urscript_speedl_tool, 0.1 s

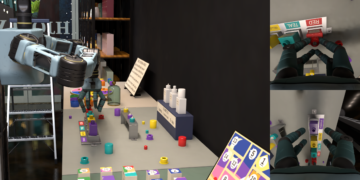R -178 373 1512, 0 100 0, -98 0 -20, 48, tips 19 -32 131, 19 32 131, -19 32 131, -19 -32 131. L -207 424 1772, 2 100 -2, -5 2 100, 17, tips 19 16 130, 19 -17 130, -19 -5 131, -19 6 131. Base. Camera 523, 0 19 98, 100 -2 0

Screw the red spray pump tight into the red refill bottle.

speedl(in_tool([0.000, 0.000, 0.000, 0.00, 0.00, 0.00]), a=5) # right
rq_move(145) # right
set_thumb([0.000, 0.000, 0.000]) # right
set_index([0.000, 0.000, 0.000]) # right
set_middle([0.000, 0.000, 0.000]) # right
set_ring([0.000, 0.000, 0.000]) # right
speedl(in_tool([-0.001, -0.007, 0.004, 0.00, -0.03, 0.44]), a=5) # left
rq_move(251) # left
set_thumb([0.000, -0.014, -0.009]) # left
set_index([0.000, 0.020, -0.015]) # left
set_middle([0.000, 0.020, -0.015]) # left
set_ring([0.000, -0.020, -0.015]) # left
set_base([0.000, 0.000, 0.00])
